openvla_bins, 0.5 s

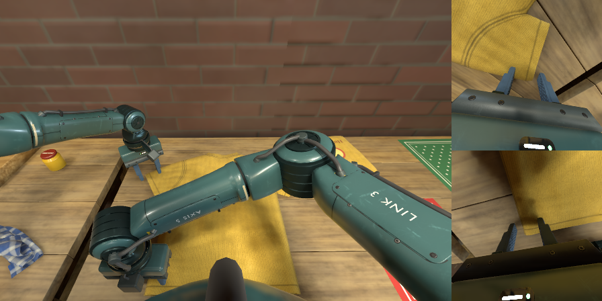R -164 277 440, 0 75 66, 100 0 1, 44. L -248 73 664, 0 75 67, -85 36 -40, 47. Base. Head 0 42. Camera 1342, 0 -74 -67

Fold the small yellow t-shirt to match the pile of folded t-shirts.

128 133 132 128 128 128 102 128 133 132 128 128 128 108 128 128 128 128 128
